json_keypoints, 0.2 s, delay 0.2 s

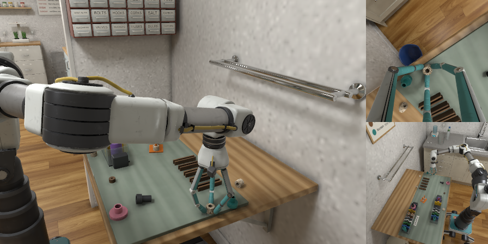R 542 -434 807, 0 0 -100, -42 91 0, 22, tips 0 -17 200, 16 9 200, -15 9 200. Base. Camera 185 -972 1332, 41 83 -38, 90 -44 0
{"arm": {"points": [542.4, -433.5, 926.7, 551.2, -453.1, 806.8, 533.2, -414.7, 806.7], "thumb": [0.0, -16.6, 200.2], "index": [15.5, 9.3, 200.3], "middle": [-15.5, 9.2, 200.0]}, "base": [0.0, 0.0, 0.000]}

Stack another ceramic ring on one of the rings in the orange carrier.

{"arm": {"points": [542.3, -433.8, 927.1, 547.2, -445.1, 807.2, 537.0, -423.3, 807.1], "thumb": [0.0, -2.4, 194.0], "index": [-3.7, -1.9, 192.1], "middle": [3.2, -1.8, 192.0]}, "base": [-0.1, 0.1, 0.000]}
